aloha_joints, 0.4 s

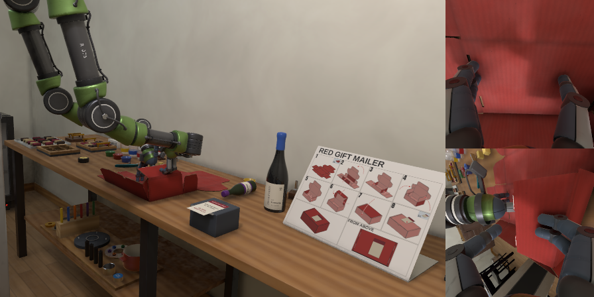R joints 6 8 71 81 -97 71, 491 -61 127, 3 69 -73, 11 -72 -68, 53, tips 0 -37 136, 12 36 137, -12 32 136. L joints -15 11 66 41 -70 93, 504 42 16, 1 1 -100, 1 -100 -1, 126, tips 0 75 145, 12 -73 146, -12 -74 147. Torso joints 792. Base. Camera -256 -1222 463, 67 72 -19, 74 -67 7
[-0.254, 0.192, 1.152, 0.711, -1.218, 1.621, 1.00, 0.000, 0.075, 0.145, 0.012, -0.073, 0.146, -0.012, -0.074, 0.147, 0.107, 0.131, 1.235, 1.420, -1.697, 1.243, 0.42, 0.000, -0.037, 0.136, 0.012, 0.036, 0.137, -0.012, 0.032, 0.136, 0.792, 0.000, 0.000, 0.000]

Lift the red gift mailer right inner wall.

[-0.250, 0.195, 1.116, 0.727, -1.207, 1.594, 0.92, 0.000, 0.071, 0.147, 0.012, -0.071, 0.147, -0.012, -0.063, 0.151, 0.254, 0.146, 1.304, 1.179, -1.787, 1.246, 1.00, 0.000, -0.075, 0.145, 0.012, 0.077, 0.146, -0.012, 0.083, 0.143, 0.791, 0.000, 0.000, 0.000]
